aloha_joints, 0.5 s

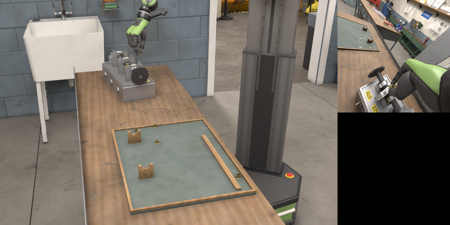R joints -55 104 100 -20 117, 419 -496 1060, 2 0 -100, 96 -28 2, 2, tips 15 35 124, 16 58 125, 7 45 63, -11 43 55. Torso joints 925. Base. Camera 1939 240 1562, -84 -33 -43, -36 93 -1
[-0.968, 1.813, 1.739, -0.341, 2.041, 0.02, 0.015, 0.035, 0.124, 0.016, 0.058, 0.125, 0.007, 0.045, 0.063, -0.011, 0.043, 0.055, 0.925, 0.000, 0.000, 0.000]

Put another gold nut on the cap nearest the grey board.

[-0.966, 1.808, 1.741, -0.341, 2.038, 0.00, 0.016, 0.046, 0.121, 0.018, 0.047, 0.121, 0.007, 0.045, 0.063, -0.011, 0.043, 0.055, 0.917, 0.000, 0.000, 0.000]
